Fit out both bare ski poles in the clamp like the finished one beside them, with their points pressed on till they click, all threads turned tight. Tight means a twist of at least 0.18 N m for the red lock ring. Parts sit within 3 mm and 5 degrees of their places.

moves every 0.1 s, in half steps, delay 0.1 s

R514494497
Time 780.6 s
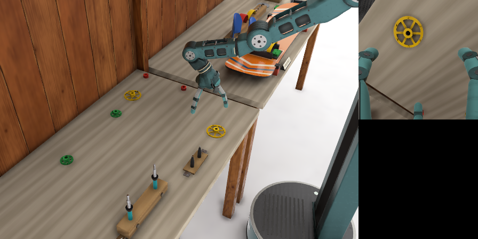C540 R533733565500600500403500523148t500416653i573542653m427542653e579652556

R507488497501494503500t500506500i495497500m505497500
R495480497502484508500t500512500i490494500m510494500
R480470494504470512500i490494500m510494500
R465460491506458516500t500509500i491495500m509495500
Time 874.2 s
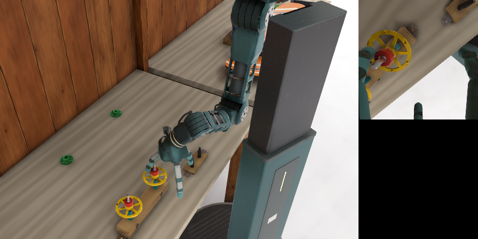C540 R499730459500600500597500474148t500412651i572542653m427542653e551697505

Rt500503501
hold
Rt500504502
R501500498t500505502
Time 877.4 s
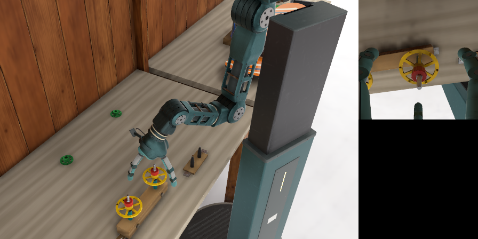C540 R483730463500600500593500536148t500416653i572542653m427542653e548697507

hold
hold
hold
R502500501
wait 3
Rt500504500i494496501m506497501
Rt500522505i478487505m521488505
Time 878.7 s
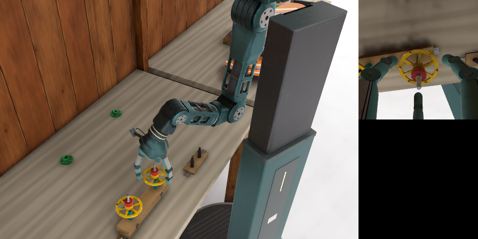C540 R483730463500600500594500535086t500454659i546527659m453527658e548697507

Rt500513497i481489497m520488497
Rt500512495i486492496m515492496
Rt500510495i491495496m509495496
hold
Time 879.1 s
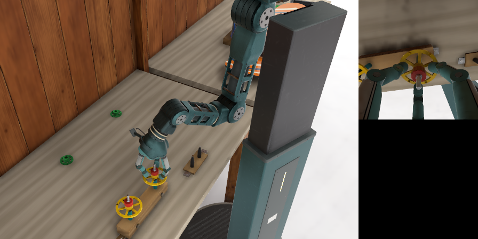C540 R483730463500600500594500535039t500472655i524514655m476514655e548697507

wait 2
R500500500500502500500t500504500i496498500m504498500
R500500500500506500500t500506500i495497500m505497500
R500500500500510500500i495497500m505497500
R500500500500512500500t500501499i499500499m506497499
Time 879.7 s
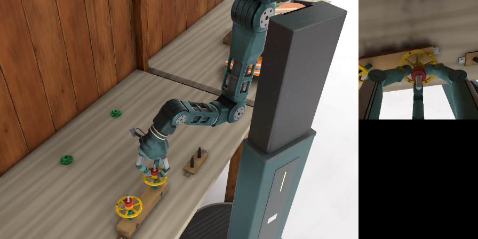C540 R483730463500600500594500533026t500479653i519511653m482511653e548697507

R500500500500520500500t500509496i488493494m510494495
R500500500500530500500t500523488i471483481m527485482
R500500500500538500500t500529483i465479474m533481474
R500500500500544500500t500530482i464479472m534481473
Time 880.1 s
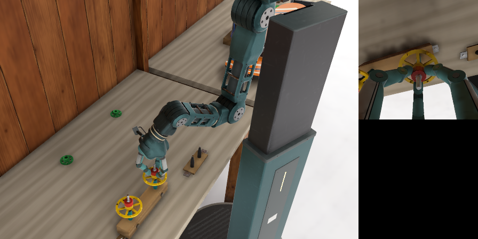C540 R483730463500600500598500519022t500481653i518510653m484509653e548696506

R502498501500548500500t500532479i461477467m536479468
R502498501500550500500t500535476i459476462m539477463
R500498500500550500500t500536475i458475460m541476461
R503498499500548500500
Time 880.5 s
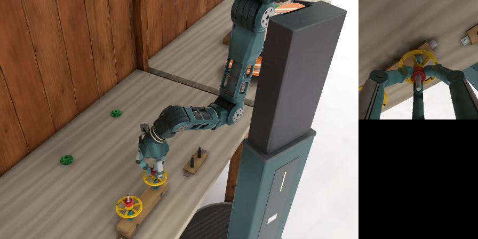C540 R483730463500600500599500486020t500482652i517510652m485509652e546696504

R503498499500536500500
R502500501500484500500
hold
hold
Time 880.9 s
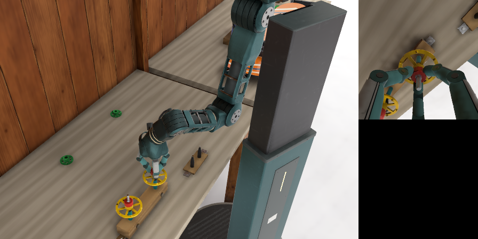C540 R483730463500600500596500472020t500482652i517510652m485509652e545695502

hold
hold
R502498501t500520490i475485484m524486484
R502496501t500499500i499500500m501500500
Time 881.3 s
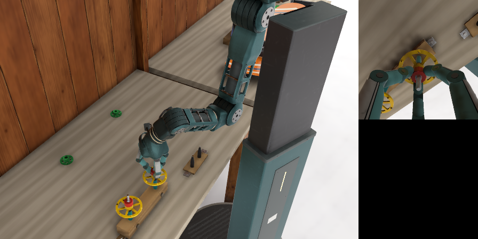C540 R483730463500600500597500476020t500482652i516510652m485509652e545696503

R500494500i501500500m499500500
R500490500t500499500i501501500m499501500
R500476500t500499499i501501499m499500499
R502460501t500498499i501501499m499501499
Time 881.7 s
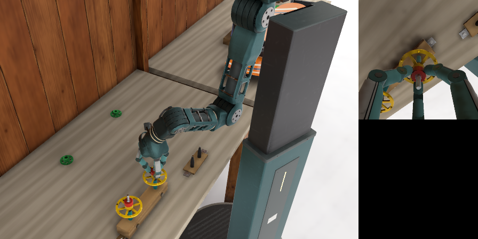C540 R483729463500600500597500476025t500479652i519511653m482510653e545695502

R509450508t500492500i507504500m492504500
R517452518t500491500i508505500m491505500
R532468535
R545488552t500496500
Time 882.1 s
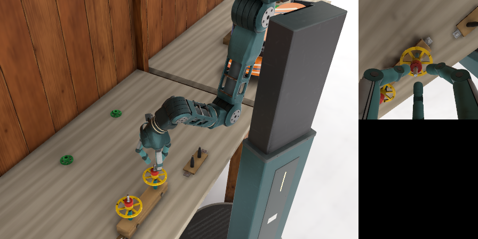C540 R485720465499600499597501476037t500473652i523513652m477513652e544695501

R556510564501502498500
R562522570
R563532571
R562538570
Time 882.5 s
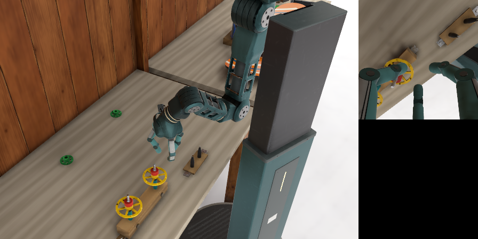C540 R496721478500600500597500475045t500469652i527515652m474515652e555697512

R560540569
R560542569
R561542567500502500500
R559542566
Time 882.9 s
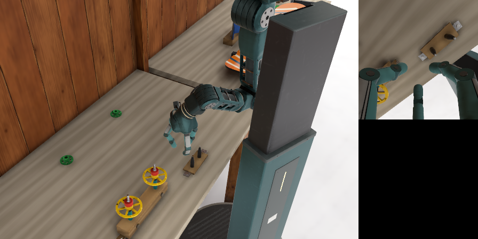C540 R509729493500600500597500475045t500469652i527516652m474515652e573695528

R552538559
R545534552
R538528544
R533522537
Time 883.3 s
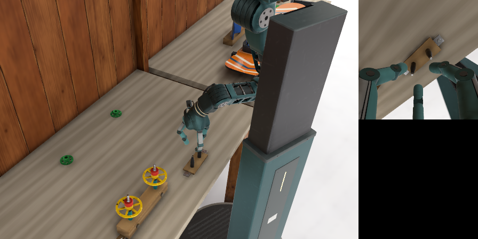C540 R520737505500600500597500474045t500469652i527516652m474515652e592687538

R520512520
R507504507
hold
hold
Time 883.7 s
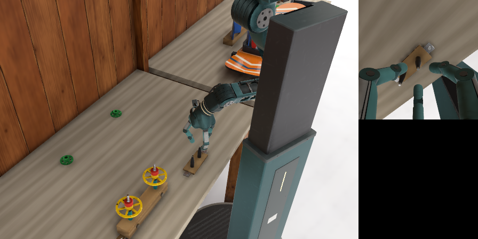C540 R525740510500600500597500475045t500469652i527516652m474515652e599683539

hold
hold
R499512502t500504500i496498500m503498500
R499524502
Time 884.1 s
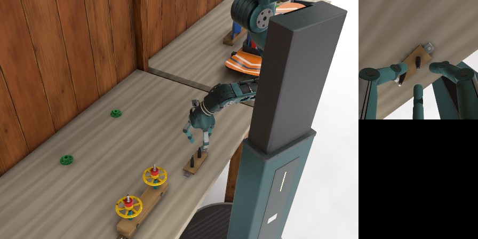C540 R525740510500600500597500475045t500469652i527516652m474515652e599683539

R497538501i496498500m503498500
R498548499t500504500i496498500m503498500
R498548499t500504500i496498500m503498500
R500540500i496498500m503498500
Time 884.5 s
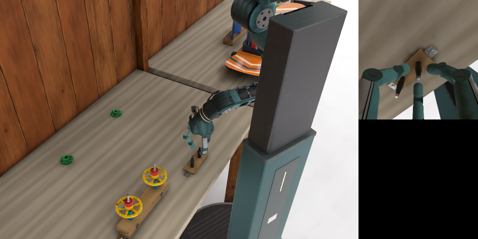C540 R525749510500600500597500474035t500474652i522513652m477513652e599683538

R500528500t500504500i496498500m503498500
R500518500t500504500i496498500m503498500
Ri496498500m503498500
Rt500504500i496498500m503498500
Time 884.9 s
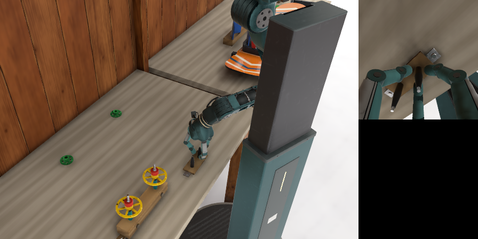C540 R525755510500600500597500475026t500479652i518510652m481511652e598684537

Rt500504500i496498500m504498500
R500500500i496498500
Rt500504500i496498500m504498500
Rt500504500i496497500m504498500
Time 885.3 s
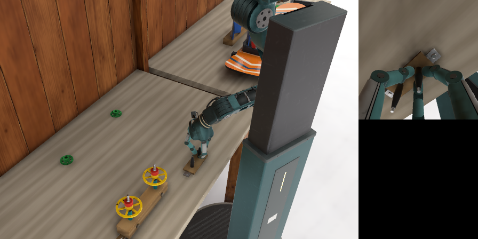C540 R525755510500600500597500474017t500483652i514508652m485509652e598684537

Ri496497500m504498500
Rt500504500i500500499m499500500
Rt500508496i488493493m511494494
Rt500517490i476486483m523487484
R500498500t500524484i468482474m532482475
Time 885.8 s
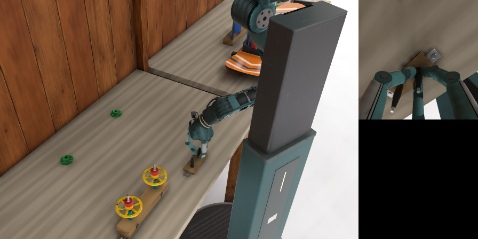C540 R525754510500600500597500474012t500487652i512507652m486508652e598684537

R500482500t500523485m530483477
R498464499
R488448489
R475438476
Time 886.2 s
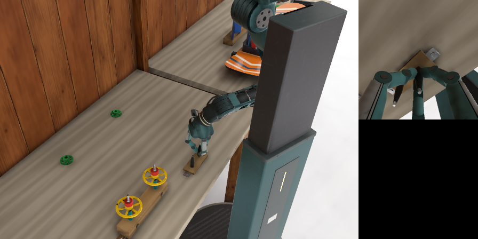C540 R524751510500600500597500474008t500489651i511506652m488507651e599684537

R461432462501498498500
R449430450
R441430437501498498500
R434434425500496500500
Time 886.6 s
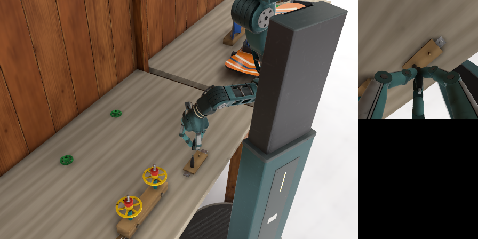C540 R517737503500600500597500475008t500489651i511506652m488507651e588690535

R429436415
R424440409500498500500
R421444409501498498500
R422448412500496500500
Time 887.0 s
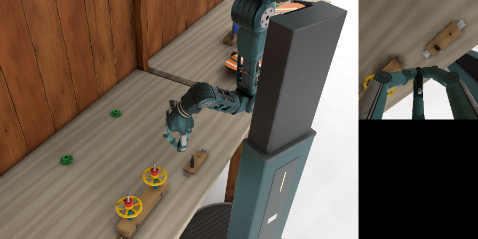C540 R502723486500600500597500477008t500489651i511506652m488507651e563697519

R429454419
R438460430500498500500
R455470448
R473484468m529485478
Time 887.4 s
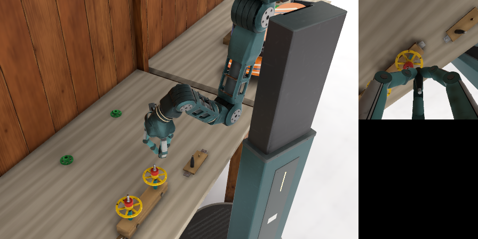C540 R486712467501600501598500479008t500489651i511506652m488507651e540694498

R487494487
Rm529485478
Rm529485478
R502500501m529485478
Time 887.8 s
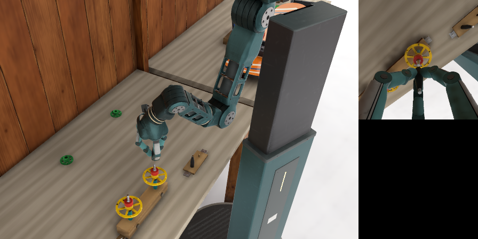C540 R483711464500600501598500479008t500489651i511506652m488507651e538693496

R500502500m529485478
R498514499m529485478
R498528499m529485478
R500532500m529485478
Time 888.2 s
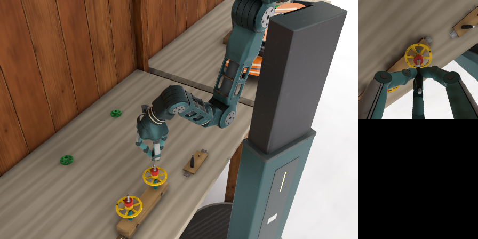C540 R483712464500600501598500479008t500489651i511506652m488507651e539693497

R500526500t500521487m529485478
R502522501m529485478
R500518500m529485478
R500510500m529485478
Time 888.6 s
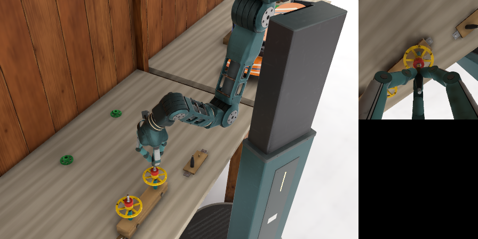C540 R483718464500600501598500479008t500489651i511506652m488507651e541694499

Rm529486478
Ri468482474m529486478
Ri468482474m529486478
Ri468482474m529486478
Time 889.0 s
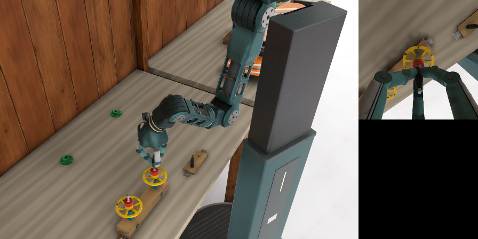C540 R483719464500600501598500479008t500489651i511506652m488507651e542694499

Ri468483474m530486478
R497500501m530486478
Rm530486478
Rm530486478
Rm530486478
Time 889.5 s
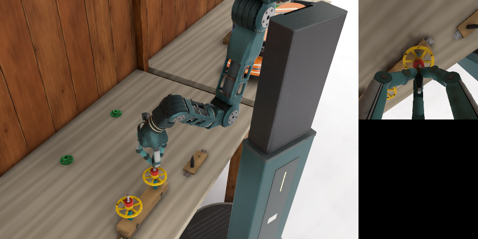C540 R483719464500600501598500479008t500489651i511506652m488507651e542694499

Rm530486478
Rm530486478
R499506502t501529479i461478461m538481466
R499518502t501530477i459477458m539480463
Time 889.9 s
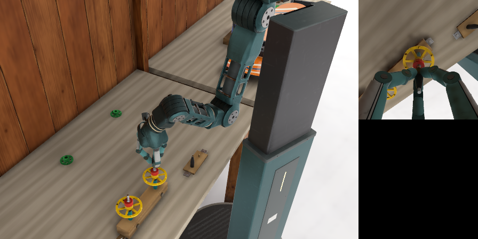C540 R483719464500600501598500479008t500489651i511506652m489507651e542694499

R499526502t501530477i459477457m539480462
R499526502i459477457m539480463
R499524502t501530478i458477457m539480463
R499524502t501529478i459477458m539481463
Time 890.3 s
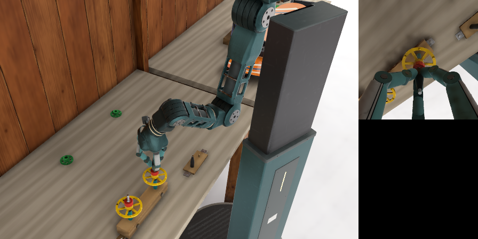C540 R483723464500600500598500479007t500490650i511506651m489506650e543695501

R499528502t500530477i459477459
R499530502
hold
R499528502
R499522502
R499512502
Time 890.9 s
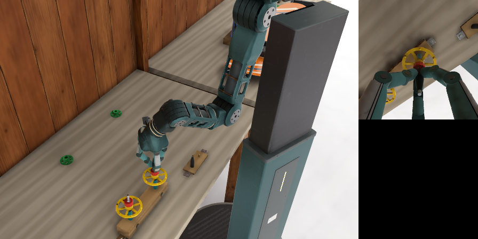C540 R483724464499600500598501479007t500490649i511507651m489506650e543695501

R499502502
R499496502
R499494502
hold
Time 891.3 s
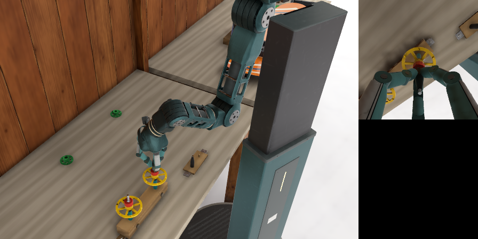C540 R483723464501600501598500479007t500490650i511507651m489506650e543695500

hold
R499496502t500516490i476486483m522487484
R499498502t500501500i499500500m501500500
R499496502t500499500i501500500m499500500
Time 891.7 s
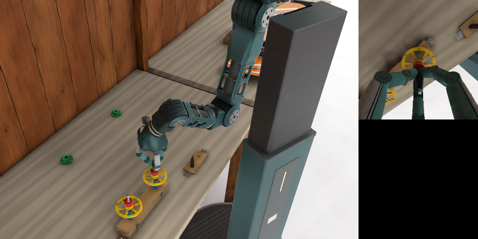C540 R483723464501600501598500479008t500489650i511507652m489506650e543695500

R499492502t500499500i501501500m499500500
R499482502t500499499i501501499m500500499
R499470502t500498499i501501499m499500499
R502458501t500490501i509505500m493504500
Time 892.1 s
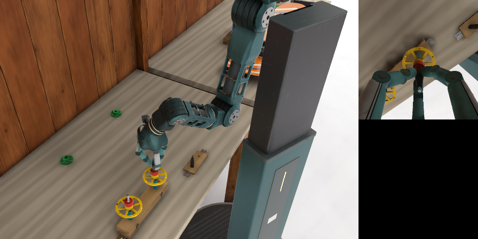C540 R483720464500600501598500479013t500487650i514508652m486508651e542694499

R503452502t500484502i513507501m486508501
R513458509t500486502m488507501
R527472518500502500500t500491501m493504501
R538494533
